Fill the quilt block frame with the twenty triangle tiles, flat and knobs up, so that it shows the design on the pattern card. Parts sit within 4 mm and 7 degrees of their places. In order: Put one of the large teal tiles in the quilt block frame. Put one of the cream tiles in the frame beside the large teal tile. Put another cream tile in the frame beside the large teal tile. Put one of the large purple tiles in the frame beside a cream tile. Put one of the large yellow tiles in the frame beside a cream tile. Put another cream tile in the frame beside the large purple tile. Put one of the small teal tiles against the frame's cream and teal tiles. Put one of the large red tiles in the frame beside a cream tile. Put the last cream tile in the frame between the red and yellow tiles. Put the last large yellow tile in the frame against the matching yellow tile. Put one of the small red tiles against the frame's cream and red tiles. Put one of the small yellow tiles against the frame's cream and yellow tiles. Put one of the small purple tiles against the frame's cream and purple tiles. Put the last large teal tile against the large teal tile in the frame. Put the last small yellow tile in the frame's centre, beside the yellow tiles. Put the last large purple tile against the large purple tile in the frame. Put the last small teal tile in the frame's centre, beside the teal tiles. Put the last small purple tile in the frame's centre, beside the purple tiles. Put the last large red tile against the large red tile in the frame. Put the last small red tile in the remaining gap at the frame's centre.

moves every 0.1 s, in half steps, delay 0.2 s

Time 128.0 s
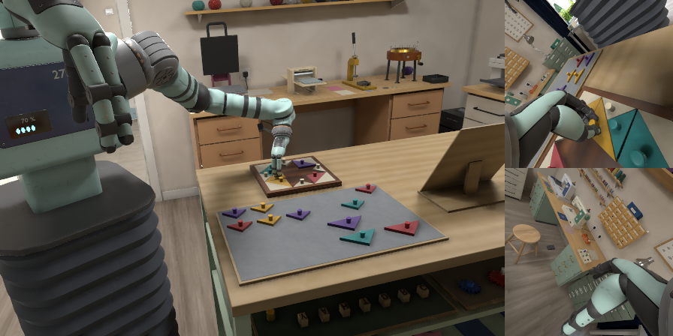C524 R465523328499600500563501422081t513490603i518589604m503590605e377477330 L514626529500600500516500599004t513470605i520452605m505454604e454561535

Lt500496499m500501500
Lt500498500i500501500
Lt500501500i500499500m500499500
Li500498500
Lt500502500i500497500m500498500
Lt500503500i500497500m500497500
Lt500505500i500495500m500494500
Lt500505500
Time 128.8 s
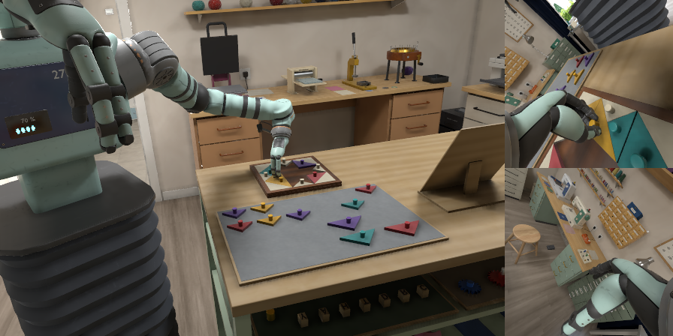C524 R465523328499600500563501422081t513490603i518589604m503590605e377477331 L514626528500600500516500599007t513471605i520451605m505452605e453561535

Lt500505500
hold
hold
L498490499i500499500
L498480499
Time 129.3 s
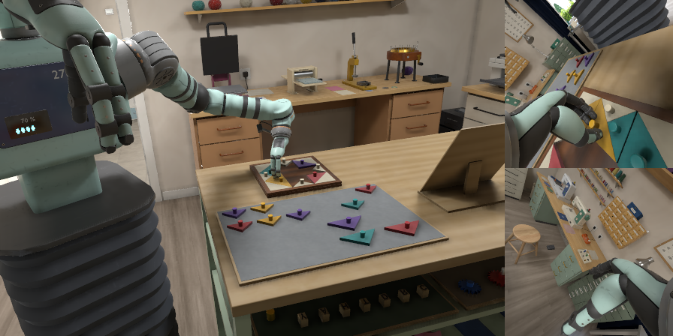C524 R465523328499600500563501422081t513490603i518589604m503590605e377477331 L514626528500600500516500599017t513477604i520447605m505447605e453561535

L498470499t500499500
L497464497500502500500t500498500m501499500e496488507
L492468485500510500500
L487476471500520500500
L480484453499534502500
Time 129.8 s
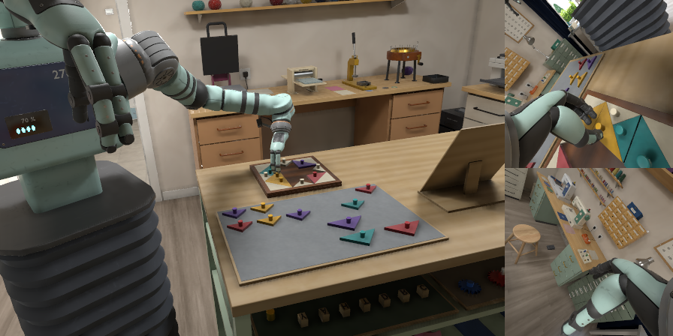C524 R465523328499600500563501422081t513490603i518589604m503590605e377477331 L513621528500600500516500599018t513477605i520446605m505447605e452559536

L473488436498546501500t500502500i500498500m500498500
L466494422498556499500
L463496412500564500500
L462496408499566502500
L461498405499566502500
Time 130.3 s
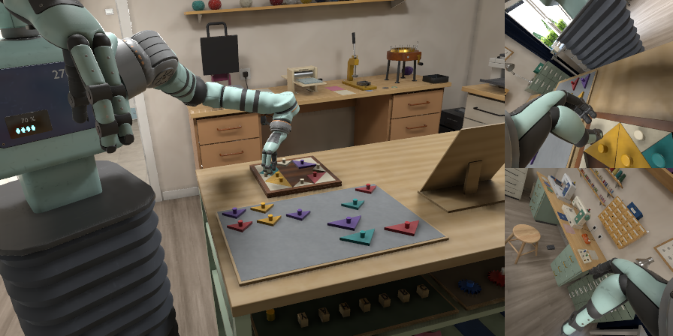C524 R465523328499600500563501422081t513490603i518589604m503590605e377477331 L508617514501600500550499587020t513477605i520444605m506445605e452557537

L461498405498566501500e542510485
L462496408498568501500e550514479
L462496408499568502500
L461498405499566502500
L461498405498566501500
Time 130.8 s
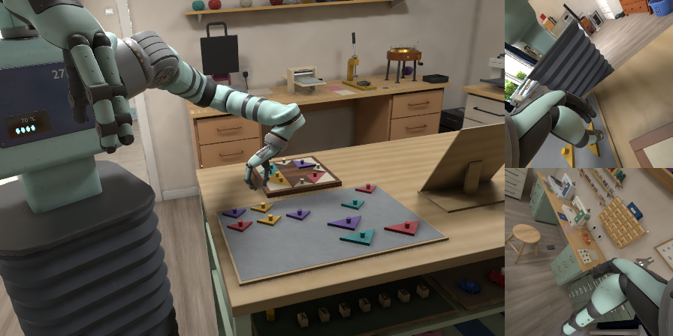C524 R465523328499600500563501422081t513490603i518589604m503590605e377477331 L498617489500600500592499540021t513478605i520444605m506444605e462558534

L462498408498566499500
L466500422498558499500e570524439
L471504433498548501500e555528441
L478508452498534501500e537526450
L487508471500520500500
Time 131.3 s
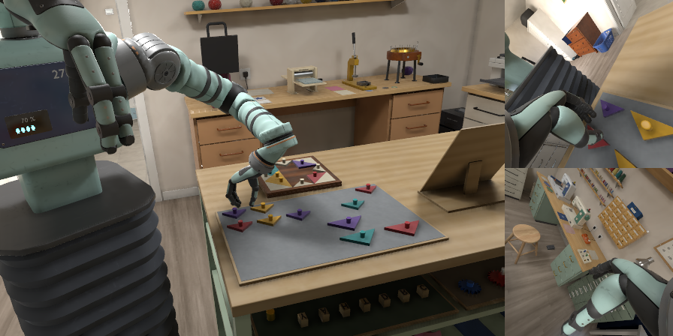C524 R465523328499600500563501422081t513490603i518589604m503590605e377477331 L488618464501600501598500480021t513478605i520444605m506444605e483562522

L493504488500510500500
hold
L496498499
hold
L498498499
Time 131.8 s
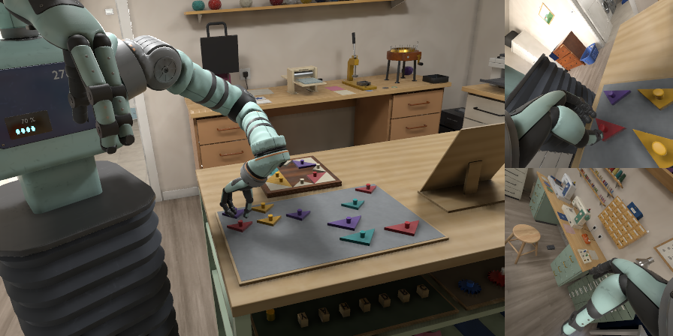C524 R465523328499600500563501422081t513490603i518589604m503590605e377477331 L485620457500600501592500462021t513478605i520444605m506444605e489566514

L498506499
L498516501
L498520501
L498522501t500498500i500502500m500501500
L498518499t500495499
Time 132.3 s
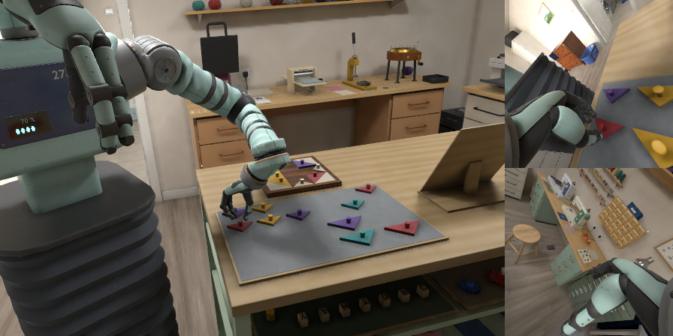C524 R465523328499600500563501422081t513490603i518589604m503590605e377477331 L485622457500600500592500462021t513478605i520444605m506444605e488567513

L498510499t500497500m500502500
Lt500496500i500505500m500504500
L498498501t500497500m500504500
Lt500496500i500505500m500504500
Lt500501500i500505500m500505500
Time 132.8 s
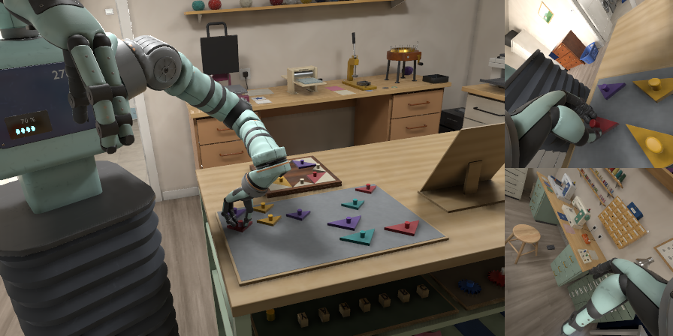C524 R465523328499600500563501422081t513490603i518589604m503590605e377477331 L485627457500600500592500462015t513474604i520446605m506446605e486570512

Li500505500
Li500506500m500505500
Li500506500m500505500
Li500501499m500505500
L498500499t500496499i499502498m499500499
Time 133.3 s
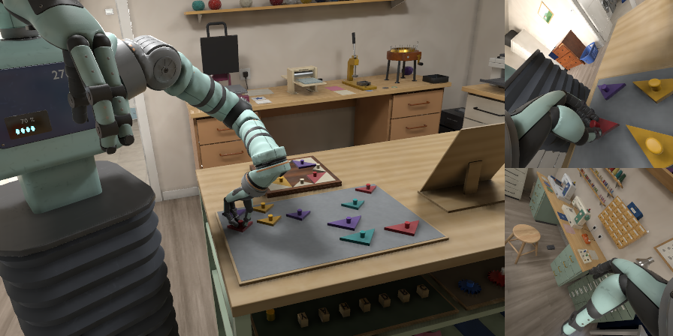C524 R465523328499600500563501422081t513490603i518589604m503590605e377477331 L485627457500600500592500462007t512474604i520454606m506454605e486570513

Lt501492498i499502499m499500499
Lt501493498
L498496499t501494499
L498486501i499503499
L498474501500498500500
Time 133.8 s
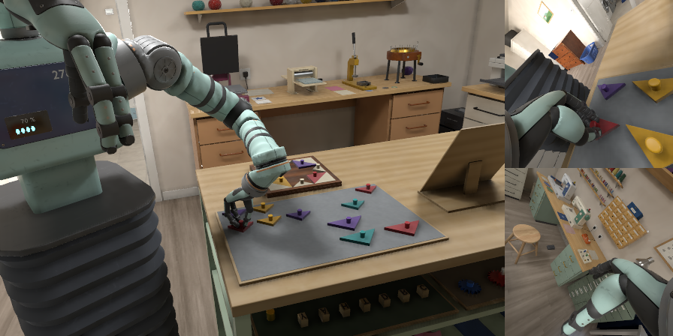C524 R465523328499600500563501422081t513490603i518589604m503590605e377477331 L485627457500600500592500462005t512473604i520456606m505456605e486570513

L504462509500490500500e504478516
L511458520498478499500
L520468533500462500500
L529480544500448500500
L538490555500438500500e446484549
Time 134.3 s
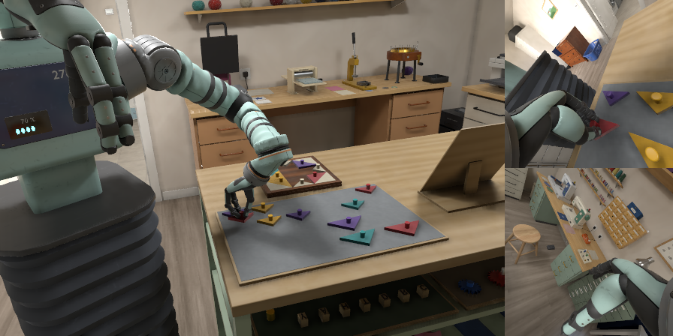C524 R465523328499600500563501422081t513490603i518589604m503590605e377477331 L487620459500600500595500470004t513472604i520455606m505456605e486565517

L542496562500430500500e437492544
L544498563500426500500e437496538
L544498563502426499500e442500529
L544498563502426499500
L544498563501426498500
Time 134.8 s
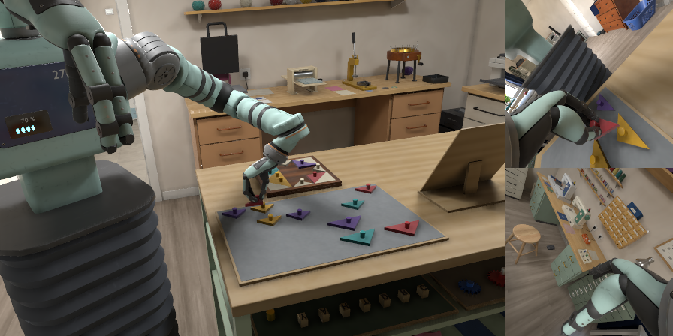C524 R465523328499600500563501422081t513490603i518589604m503590605e377477331 L498617474500600499595501530004t513472604i520455606m505455605e472561529

L544498565501426498500
L544498565501426498500
L544498565501424498500e462512503
L544498563500426500500e467516499
L544498563500426500500
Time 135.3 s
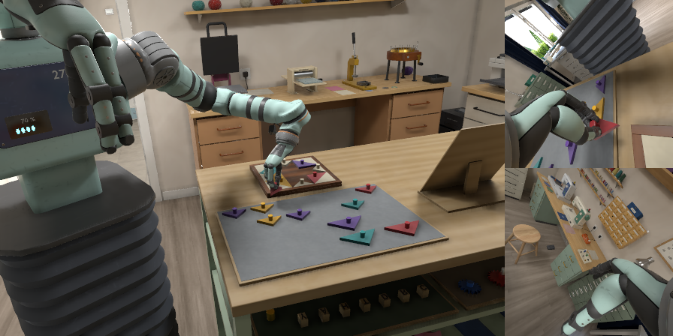C524 R465523328499600500563501422081t513490603i518589604m503590605e377477330 L512617493500600500546500589004t513472604i520455606m505455605e457561534

L545498561502424499500
L545498561502424499500
L547498561501426498500
L547498561501426498500
L545498561501424498500
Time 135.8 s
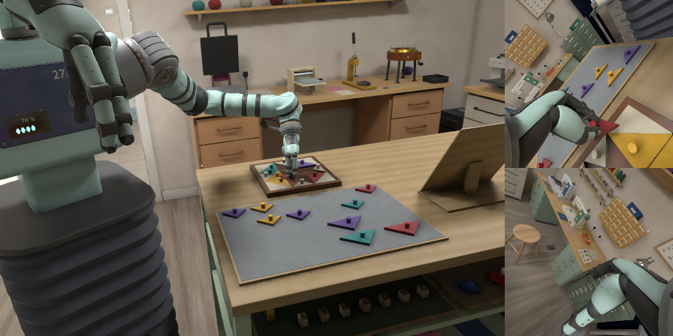C524 R465523328499600500563501422081t513490603i518589604m503590605e377477330 L524617509499600500484500599004t513472604i520455606m505455605e452563534

L545498561501424498500
L544498558502428499500e497510495
L539500553502436499500
L533506543501444498500
L525508528501460498500
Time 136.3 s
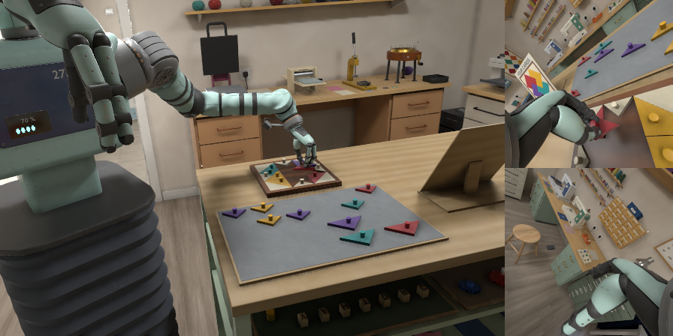C524 R465523328499600500563501422081t513490603i518589604m503590605e377477331 L538617528499600499420500560004t513472604i520455606m505455605e450565533

L514510517502476499500
L507506506502488499500t500496499m500502499
L500500500
hold
Lt500497499i500503499m500501500
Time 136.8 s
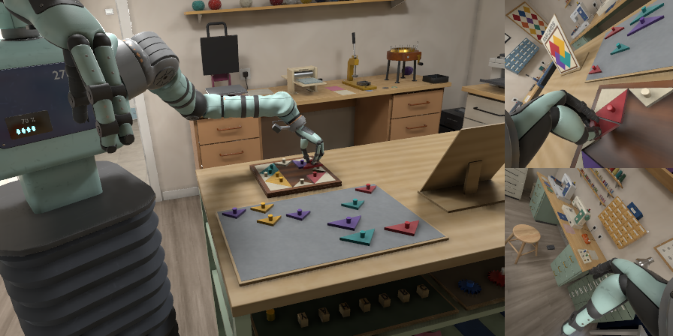C524 R465523328499600500563501422081t513490603i518589604m503590605e377477331 L543620535500600500407500536004t512472604i520455606m505456604e451566532

hold
hold
L499498498i499502499m500501499
hold
L499496498
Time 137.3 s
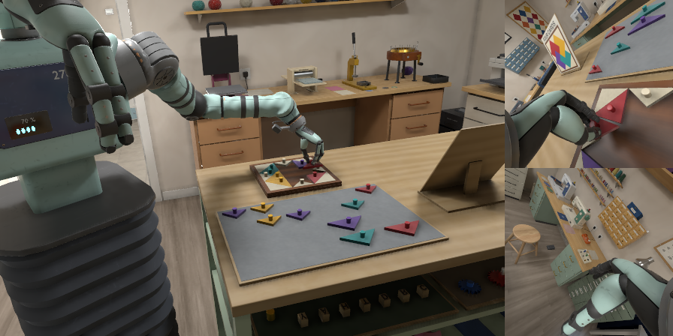C524 R465523328499600500563501422081t513490603i518589604m503590605e377477331 L543620535500600500407500536004t512472604i521455606m505456605e451566532

hold
hold
L500506500500496500500
L502516501500492500500
L500518500
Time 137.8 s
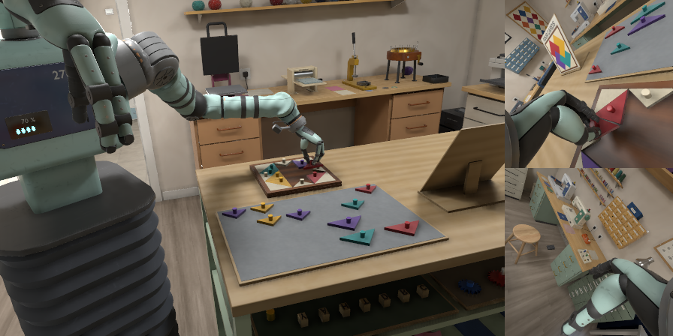C524 R465523328499600500563501422081t513490603i518589604m503590605e377477331 L543620534500600500407500536004t512472604i520455606m505456604e451566532

L498516499
L500512500501498498500
L500508500
L504504499500500500500
L509500498
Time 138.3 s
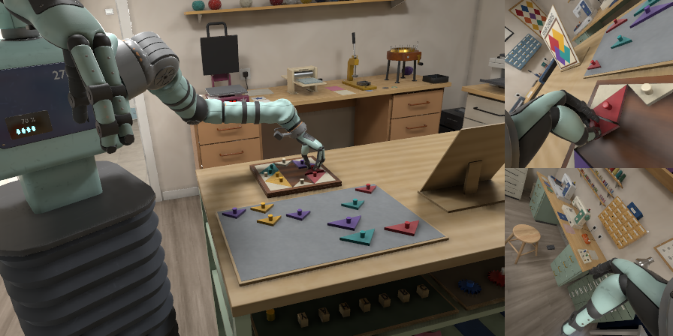C524 R465523328499600500563501422081t513490603i518589604m503590605e377477331 L544625534500600500405500532004t512472604i520455606m505456604e452569530

L507498498
L502498499
L501498498
Lt501497500
L498498499t500499500i500501500m500501500
